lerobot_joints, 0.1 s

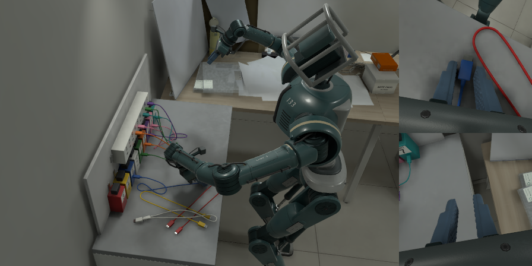R joints 35 78 -10 117 74 -87 28, 461 -409 260, 57 -1 -82, 0 -100 1, 22. L joints 79 30 -101 75 115 -91 -124, 417 148 16, -56 -14 -82, -24 97 0, 24. Torso joints 382. Base. Camera 318 1189 1175, 9 -75 -65, -99 -13 2
{"right_j1.pos": 35.4, "right_j2.pos": 77.7, "right_j3.pos": -10.2, "right_j4.pos": 116.6, "right_j5.pos": 74.3, "right_j6.pos": -87.2, "right_j7.pos": 27.9, "right_grip.pos": 20, "left_j1.pos": 79.2, "left_j2.pos": 30.4, "left_j3.pos": -101.0, "left_j4.pos": 74.9, "left_j5.pos": 115.0, "left_j6.pos": -90.8, "left_j7.pos": -124.4, "left_grip.pos": 22, "t1.pos": 382.2, "forward.pos": 0.0, "left.pos": 0.0, "turn_left.pos": 0.0}

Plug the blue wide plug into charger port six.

{"right_j1.pos": 35.4, "right_j2.pos": 77.7, "right_j3.pos": -10.2, "right_j4.pos": 116.5, "right_j5.pos": 74.3, "right_j6.pos": -87.2, "right_j7.pos": 27.9, "right_grip.pos": 20, "left_j1.pos": 79.2, "left_j2.pos": 30.4, "left_j3.pos": -101.0, "left_j4.pos": 74.9, "left_j5.pos": 115.0, "left_j6.pos": -90.9, "left_j7.pos": -124.4, "left_grip.pos": 0, "t1.pos": 382.2, "forward.pos": 0.3, "left.pos": 0.0, "turn_left.pos": 0.0}
